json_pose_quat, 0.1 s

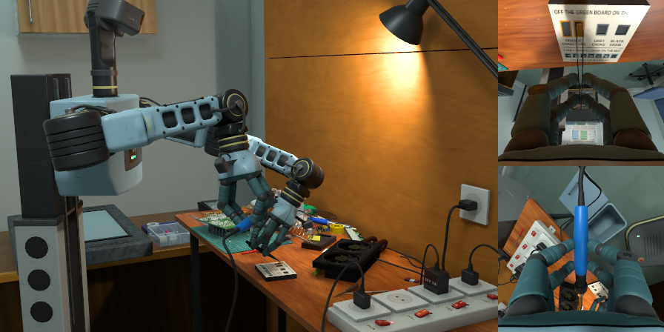R 418 -354 225, 20 -17 -96, -92 31 -25, 13, tips 19 -14 131, 19 15 130, -19 15 130, -19 -15 130. L 438 -57 70, -56 -17 -81, 29 -96 0, 3, tips 19 9 132, 19 -11 131, -19 -8 132, -19 8 132. Base. Camera 437 -1431 517, -2 98 -17, 100 1 -1
{"right": {"position": [0.418, -0.354, 0.225], "rotation": [0.033, -0.573, 0.808, -0.129], "gripper": 0.013, "thumb": [0.019, -0.014, 0.131], "index": [0.019, 0.015, 0.130], "middle": [-0.019, 0.015, 0.130], "ring": [-0.019, -0.015, 0.130]}, "left": {"position": [0.438, -0.057, 0.070], "rotation": [0.043, 0.942, 0.141, -0.303], "gripper": 0.003, "thumb": [0.019, 0.009, 0.132], "index": [0.019, -0.011, 0.131], "middle": [-0.019, -0.008, 0.132], "ring": [-0.019, 0.008, 0.132]}, "base": [0.000, 0.000, 0.000]}

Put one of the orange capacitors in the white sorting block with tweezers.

{"right": {"gripper": 0.000, "thumb": [0.019, 0.009, 0.119], "index": [0.019, -0.024, 0.102], "middle": [-0.018, -0.024, 0.104], "ring": [-0.019, 0.023, 0.101]}, "left": {"position": [0.438, -0.056, 0.069], "rotation": [0.042, 0.942, 0.144, -0.299], "gripper": 0.000, "thumb": [0.019, 0.007, 0.131], "index": [0.019, -0.009, 0.130], "middle": [-0.019, -0.002, 0.129], "ring": [-0.019, 0.001, 0.128]}}
